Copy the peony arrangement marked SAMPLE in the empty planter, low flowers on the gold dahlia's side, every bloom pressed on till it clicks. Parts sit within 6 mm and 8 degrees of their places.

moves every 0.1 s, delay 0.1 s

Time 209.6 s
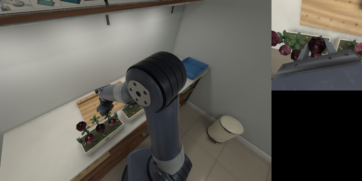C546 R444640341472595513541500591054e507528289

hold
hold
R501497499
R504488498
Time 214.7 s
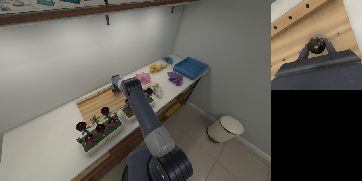C546 R448682424486595527588500547053e492586342

R501497499500500501490
R501489499500500500500
R500479498
R499475491
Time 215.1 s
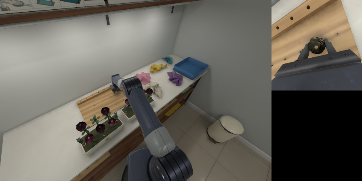C546 R448681424486595527588500547053e492584342

R497475482
R495474470500499500500
R494472461
R494470458500499500500
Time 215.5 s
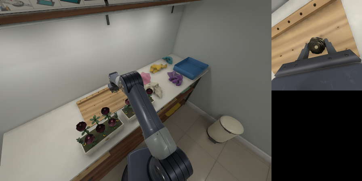C546 R446668414485595527588500547053e492572336

R493469457
R493469457499498500500
R493469457
R493469457499498500500
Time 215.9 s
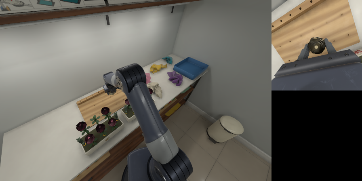C546 R443655396485595527587500549053e493555323

R493470457500498500500
R493470457500498500500
R493469457500497500500
R493470458499496500500
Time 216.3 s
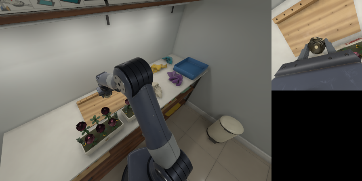C546 R439642377484595527585500552053e495542309

R493471458499496500500
R493472457500497500500
R493473456500496500500
R492475454499495500500
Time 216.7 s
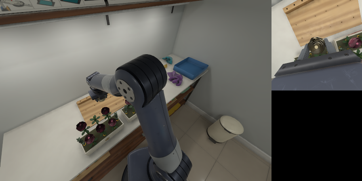C546 R436631361483595526583500556053e500533295

R492478453499495500500
R492483452499495500500
R492487455500494500500
R493490462500495500500
